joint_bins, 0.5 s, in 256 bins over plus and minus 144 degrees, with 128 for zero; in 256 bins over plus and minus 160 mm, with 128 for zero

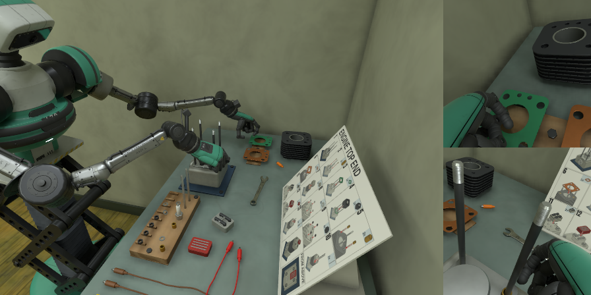R joints 62 2 -57 71 33 -63 53, 592 147 91, -7 37 -93, 98 17 0, 11, tips 18 28 107, 17 65 108, 6 43 74, -10 40 66, -22 39 60. L joints 43 37 -10 65 26 -60 46, 660 471 45, 23 -23 -94, -71 -71 0, 29, tips 16 -17 107, 16 -77 108, 6 -43 75, -10 -40 66, -21 -39 59. Torso joints 247. Base. Camera 816 -555 582, -23 84 -49, 96 26 -1

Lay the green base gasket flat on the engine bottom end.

128 128 128 128 128 128 128 31 128 128 128 128 128 128 128 128 128 128 128 128 128 128 128 131 126 127 119 128 134 125 77 128 128 128 128 128 128 128 128 128 128 128 128 128 128 128 128 128 128 128
